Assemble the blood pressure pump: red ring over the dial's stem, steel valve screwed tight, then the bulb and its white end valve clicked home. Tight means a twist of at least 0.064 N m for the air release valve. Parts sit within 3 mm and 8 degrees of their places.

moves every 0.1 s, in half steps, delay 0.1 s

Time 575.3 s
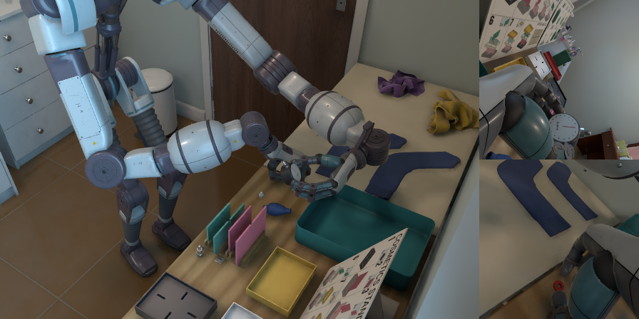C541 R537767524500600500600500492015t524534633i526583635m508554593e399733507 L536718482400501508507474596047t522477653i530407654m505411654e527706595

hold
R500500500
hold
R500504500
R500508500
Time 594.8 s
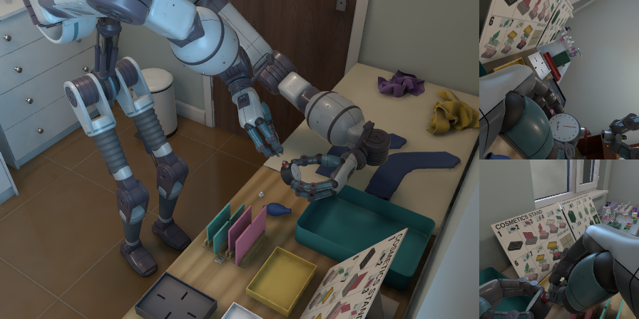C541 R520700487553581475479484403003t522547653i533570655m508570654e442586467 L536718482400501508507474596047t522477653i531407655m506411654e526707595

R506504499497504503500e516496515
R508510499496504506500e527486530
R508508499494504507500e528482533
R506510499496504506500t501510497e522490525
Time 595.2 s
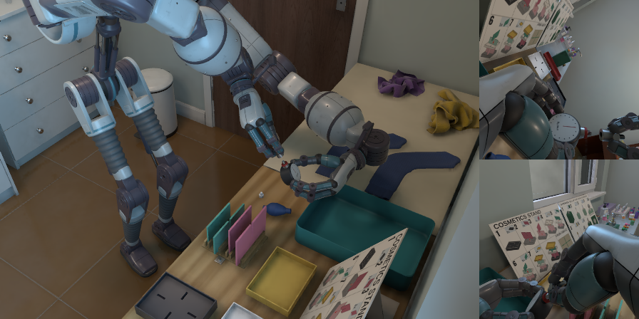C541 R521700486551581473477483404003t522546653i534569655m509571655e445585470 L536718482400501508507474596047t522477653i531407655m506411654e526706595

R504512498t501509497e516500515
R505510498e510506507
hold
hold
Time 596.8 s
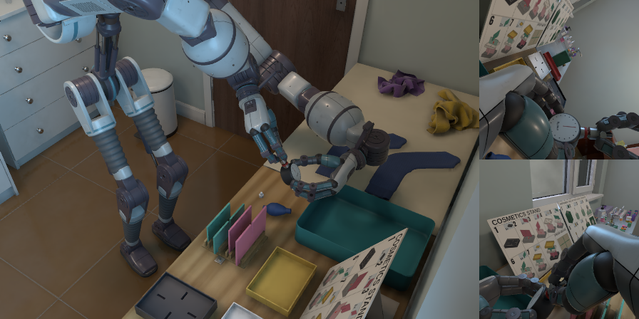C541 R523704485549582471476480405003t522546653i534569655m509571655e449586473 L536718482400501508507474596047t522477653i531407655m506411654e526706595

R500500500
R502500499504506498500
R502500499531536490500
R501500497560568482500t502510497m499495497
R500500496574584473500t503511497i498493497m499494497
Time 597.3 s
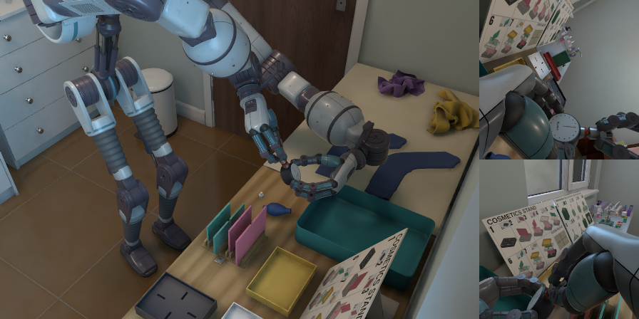C541 R523704485548583473466489406003t521546653i534569655m509571655e447588471 L536718482400501508507474596047t522477653i531407655m506411654e526706595

R498502496575588471500t503512496i498492497m499493497e428558423
R499500498574590469500t503513496m500493497
R501500502570590466500
R501498502566592466500t502513496e417568437
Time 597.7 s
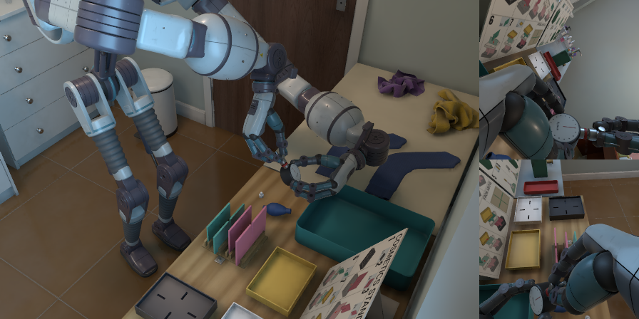C541 R523705485553583485423541452003t522546653i534569655m509571654e433600455 L536719482400501508508474596047t521477653i531408655m506411654e527707595

R499500503563594465500e416560446 Lt507461488i498526493
R501500502562598468500
R502500504562598472500e414564455
R503500503564598476500
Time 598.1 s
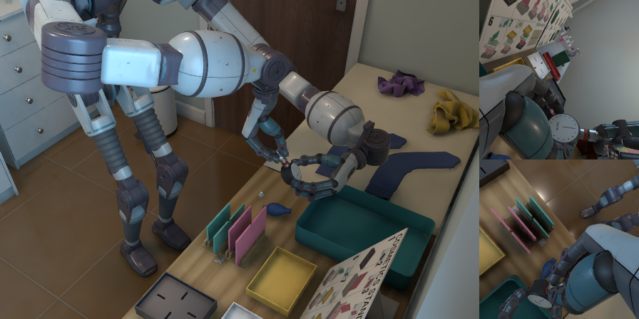C541 R524704485562576481430564531004t523545653i534569655m509570654e417613444 L537718482400501508508475597047t520477653i530408655m506411654e527706595

R504498500564596477500e413558467
R502498499565596479500
R502498499563594480500e413546478
R502500499556584483500t499515495m500495498 Lt509461489
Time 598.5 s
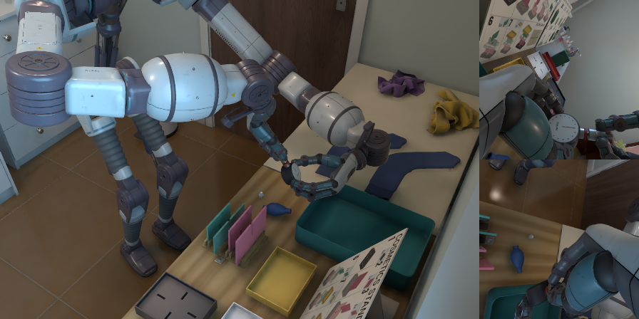C541 R524704485556578473485542590004t524545654i534569655m509570654e400625437 L537718482400501509508475597047t520477653i530408655m506411654e527706594

R502500499548572485500
R501502502544564485500
R501502502540560486500e447550495
R499502498536556488500
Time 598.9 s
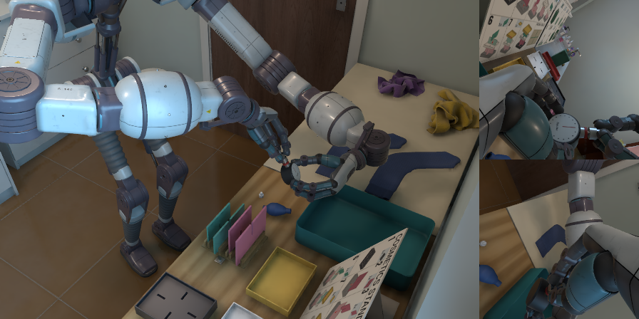C541 R524704484550583474540505591004t523544654i534568654m509570654e387631434 L536718482400501509508475597047t521477653i530408655m506411654e526706594

R499504498534556489500e455578503
R502502499534556489500
R502504499536556488500
R501502497536558488500
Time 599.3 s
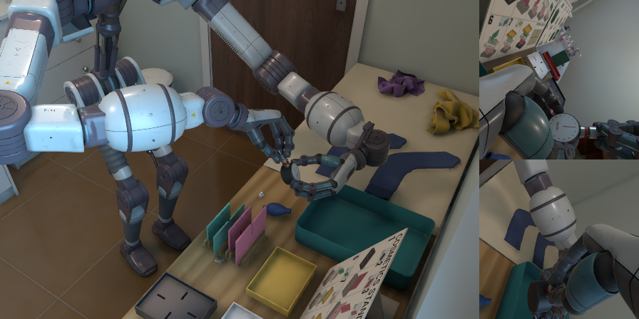C541 R524704484546586477572479566004t522544654i534568654m509570654e378647435 L536719482400501508508475596047t522477653i529408655m506412654e526706595

R499504498536560488500
R499502498538562487500
R499502498540564486500
R499504498542568486500
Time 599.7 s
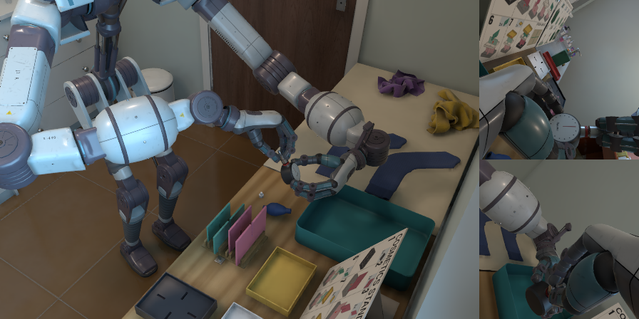C541 R524704484544588484589459522004t522544654i534568654m509570654e371671441 L536718482400501508508475596047t524477653i529408655m506412654e526706595

R497506499548580485500
R498506501555590482500e537640593
R499506503560596482500 Lt502460489m501510497
R499506503561600484500e583624616
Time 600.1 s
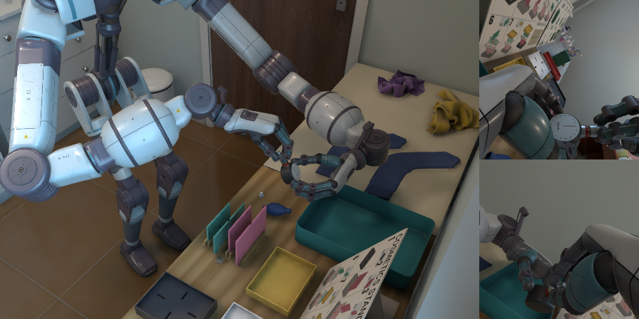C541 R523704484547588492578454458004t521545654i534568654m509570654e373698456 L536718482400501508508474596047t525477653i529408655m506413654e526706595

R497506503561602484500
R498506505561602484500e615590633
R499506507561600485500e622564625
R501504506560596488500e623538611 Lt500461488i500526494
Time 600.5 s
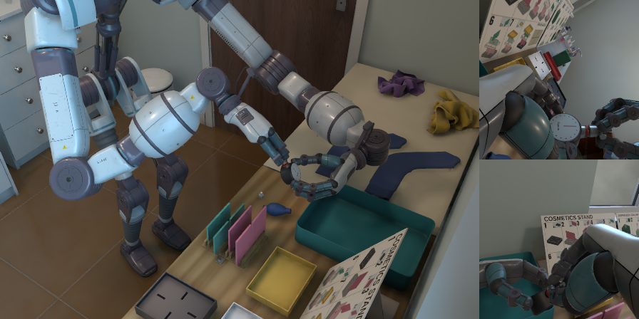C541 R523704484555584496522481404004t521545654i534568654m509571654e391720481 L536718482400501508507474596047t526477653i529407655m506412654e527706595

R501504506541566493500
R501504506515530500500
hold
hold
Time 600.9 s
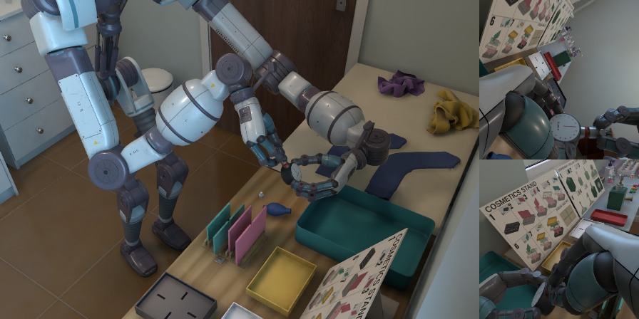C541 R523705485558581494476510404004t521545654i534568654m509571654e407726497 L537718482400501508507474596047t524477653i529407655m506412654e527706595

Rt501513496i499495498m500495498
Rt501505498i499498499m500498499
Rt500499500i500501500m500501500
Lt501461489
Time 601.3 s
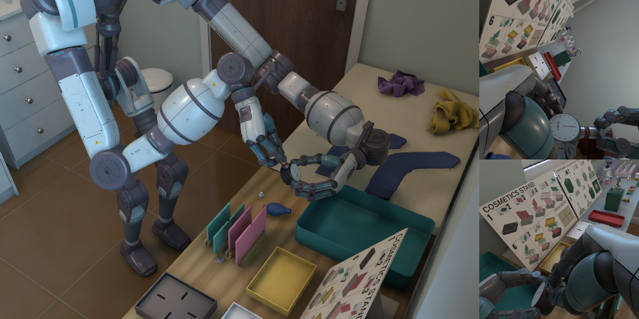C541 R523705485557582493475509404005t521545653i534569654m509571654e408726497 L536718482400501508507474596047t524477653i529407655m506412654e527706595

Rt500499500m500501500
Rt500499500i500501500m500501500
Rt500498500i500502500m500503500
Rt500494500i500508500m500506500
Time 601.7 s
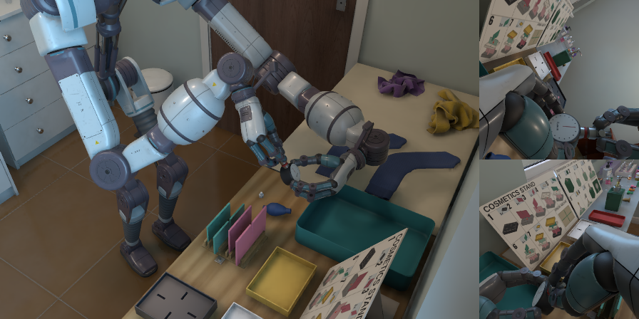C541 R523705485557582493475509404008t521542654i534570655m509572654e408726497 L536718482400501508507474596047t522477653i529407655m506411654e526706595

Rt501492499i500512499m500509500
Rt500491500i499513500m500511501
Rt500491500i500511500m500510500
Ri500506501m500506500
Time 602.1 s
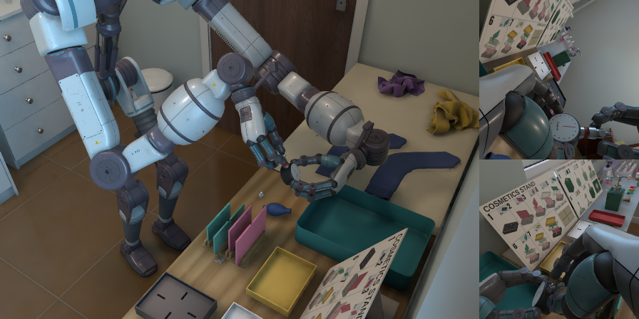C541 R523705485557582493475510404026t521535653i534582654m509582654e408726497 L536718482400501508507474596047t522477653i529407655m506411654e526706595

Ri500502500m500502500
hold
hold
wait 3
R500500500500498500500
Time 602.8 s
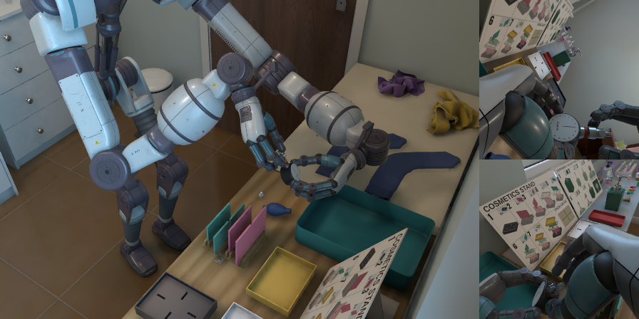C541 R523705485557582493475510404038t521529653i534587654m509587655e408726497 L536718482400501508507474596047t522477653i529407655m506411654e526706595

R502498499484466503500e458488455
R501498497462426508500
R498498495448402512500e380448374
R497498499447396513500
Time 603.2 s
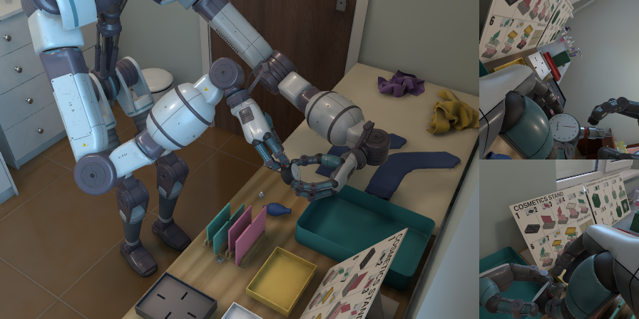C541 R524705485555584498508492401038t521529653i534587654m509587655e400723488 L536718482400501508507475596047t522477653i529407655m506411654e526706595

R500496500446396518500e395408374
R502498504447396519500
R503498501446398522500e438376387
R501500502445398525500
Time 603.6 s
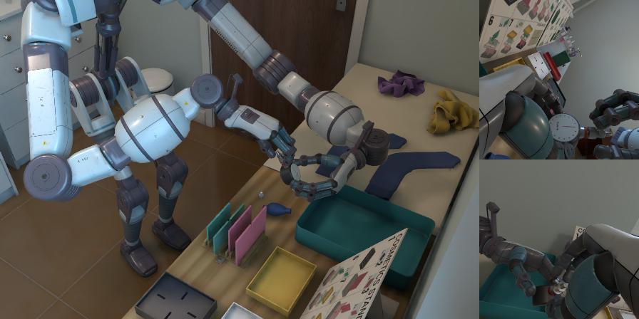C541 R523705485542591498573465442038t521529653i533587654m509587655e380705463 L536718482400501508507474596047t522477653i529407655m506411654e526706595

R501496502443402524500
R499496503444408521500 Lt501462489
R497498503445414518500e509380443
R499500503446416516500
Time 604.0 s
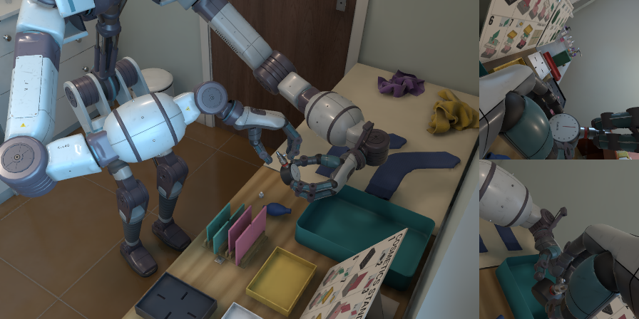C541 R523705485532593482594471516038t521529653i533587654m509587655e377680446 L536718482400501508507474596047t521477653i529407655m506411654e526706595

R499500503447418513500
R498500501447418513500
R496500500447418513500
R496500500447420513500
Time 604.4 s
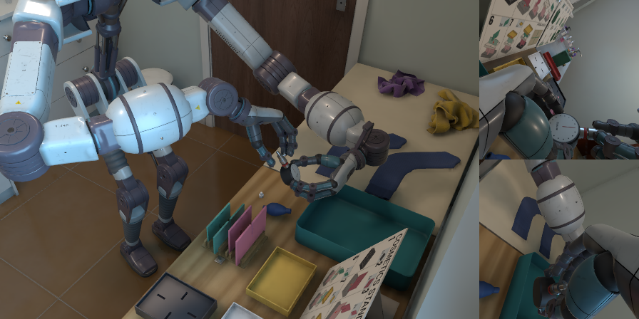C541 R523705485540585465569497572038t521529653i533587654m509587655e381659438 L536718482400501508507474596047t520477653i529407655m506411654e527707595

R496502500447420513500e541428493
R497500499445416514500
R499500498439412515500 Lt504462489
R499502498435408516500
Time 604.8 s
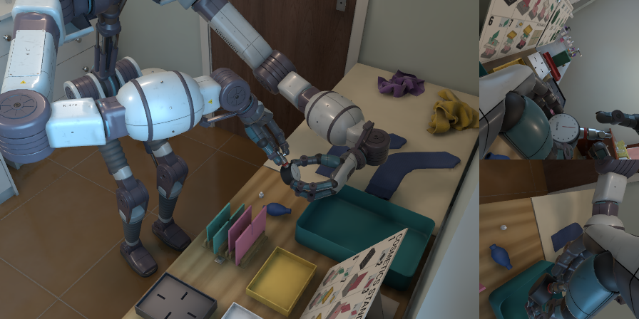C541 R523704484556573460518536592038t521529653i533587654m509587655e389644436 L536718482400501508507475596047t520477653i529407655m506411654e526706595

R499500498433404517500e557436505
R498498496436404518500
R499498494437404520500
R502498495436404524500e559436515
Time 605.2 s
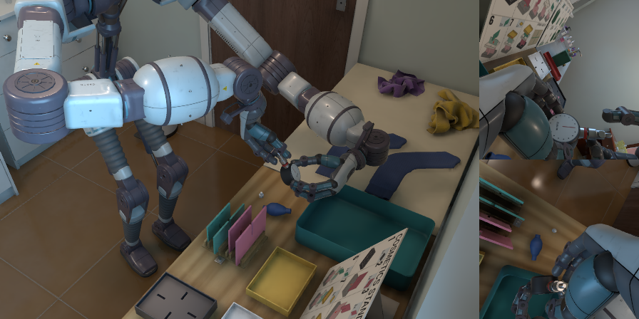C541 R523704484573563473459572556038t521529653i533587654m509587655e399633437 L536718482400501508507474596047t521477653i529407655m506411654e526706595

R505496496435406525500
R505496498432406524500
R504496498430408525500e561430527
R504496498427410524500
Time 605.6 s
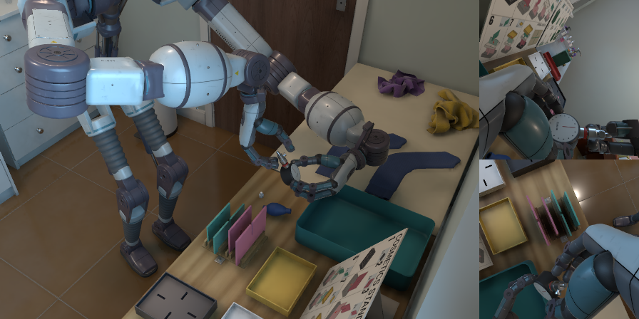C541 R524704484574567494433572480038t521529653i533587654m509587655e410621440 L536718482400501508507474596047t521477653i529407655m506411654e526707595

R505494502427412522500
R503498503432420520500
R502498504443434515500e538434531
R502500504454446510500e549402550
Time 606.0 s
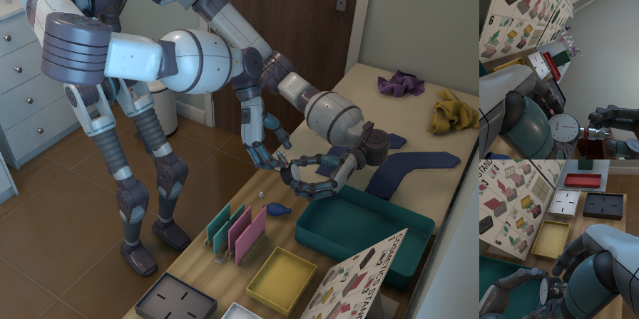C541 R525704484564577501458536417038t521529653i533587654m509587655e420607446 L536718482400501508507474596047t521477653i529407655m506411654e526706595

R502498504458452508500e562374573 Lt505462489m500512496e500500500
R499500503470468507500e551404565
R500496500486486504500
hold
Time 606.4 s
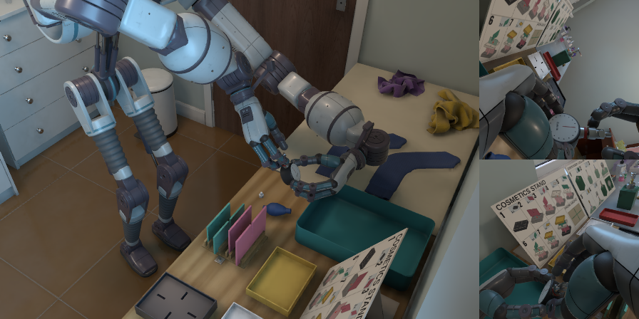C541 R525704485560580499483512402038t521529653i533587654m509587655e430587458 L536718482400501508507475596047t522477653i529407655m505411654e526706595

hold
hold
hold
hold
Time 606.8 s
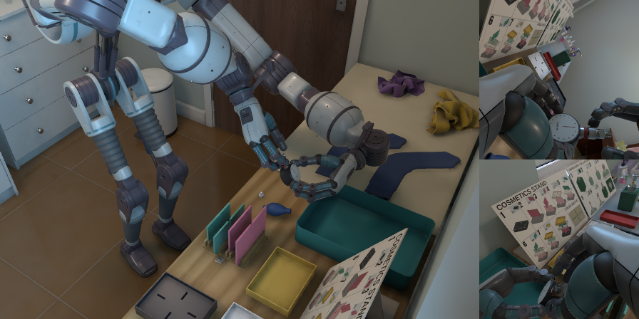C541 R524704484560580499484512402038t521529653i533587654m509587655e431586459 L536718482400501508507474596047t522477653i529407655m505411654e526707595

R500500504
hold
R500500500
hold
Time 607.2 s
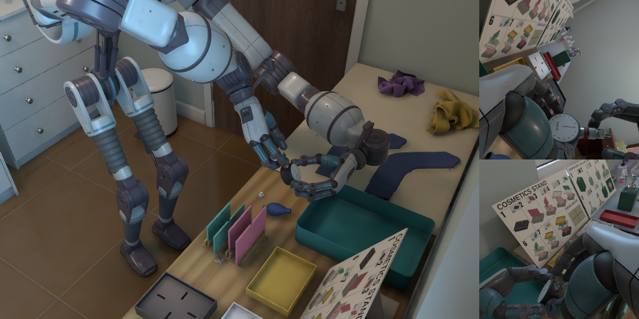C541 R525703485560580499484512402038t521529653i533587654m509587655e431586459 L536718482400501508507474596047t522477653i529407655m505411654e526706595

hold
Rt500504500i500498500m500497500
R497500499t500506500i500496500m500495500
R497500497t500506500i500496500m500495500
Rt500505500i500496500m500495500
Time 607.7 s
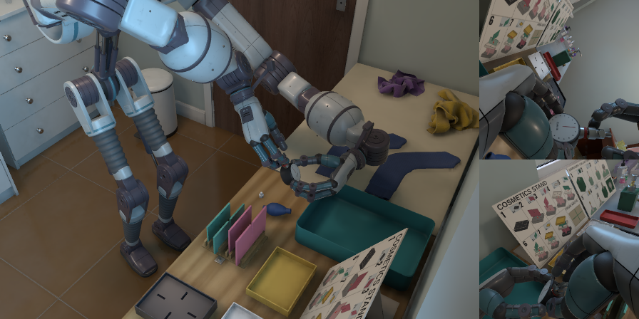C541 R525703485560580499484512402033t521532653i533585654m509585655e431586459 L536718482400501508507474596047t522477653i529407655m505411654e526706595

Rt500504500i500496500m500495500
Rt500504500i500496500m500495500
Rt500505500i500496500m500495500
Rt500505500i500496500m500499500
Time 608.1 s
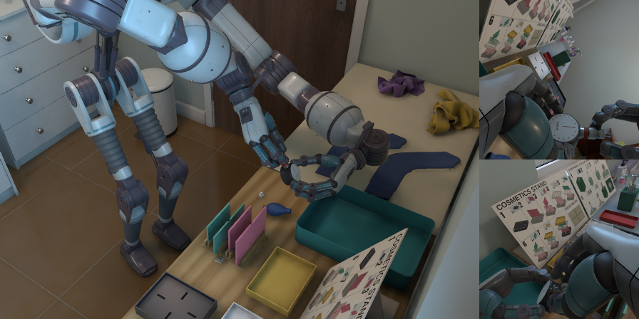C541 R524703484560580499484512402021t521538653i533580654m509579655e431586458 L536718482400501508507474596047t522477653i529407655m505411654e526707595

Rt500505500i500496500
R500500500504508498500t500505500i500496500m500501499
R500500500526540495500t500505500i500496500
R500502500548574489500t500500499i500495500
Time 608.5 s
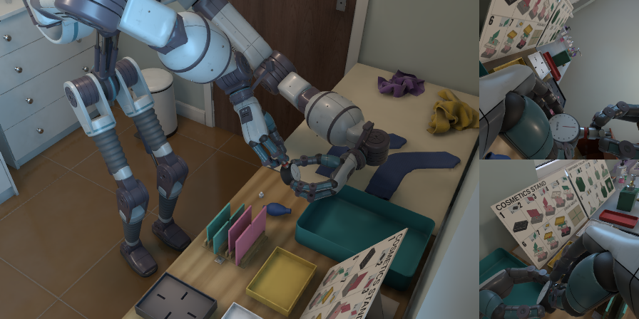C541 R524703484560580499482512402013t521543654i534575654m509578655e431586458 L536718482400501508507475596047t522477653i529407655m505411654e527706595

R500502500560592488500i500495500
R500502500564596486500t500499500i500495500e476556467
R500502500566596486500t500499500i500495500
R500502500566596486500i500494500e459560462
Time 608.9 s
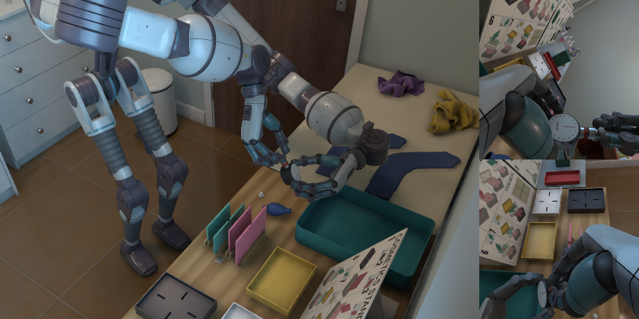C541 R524703484565576492436548441011t521543653i534570655m509579654e427596453 L536718482400501508507474596047t522477653i529407655m505411654e526706595

R498502501566596486500t501505498i499497498m500498499
R500502500568596485500t502511497i498496497m500495498e443558462
R499504503568594485500t502515496i498495497m500493498
R501500502567594483500
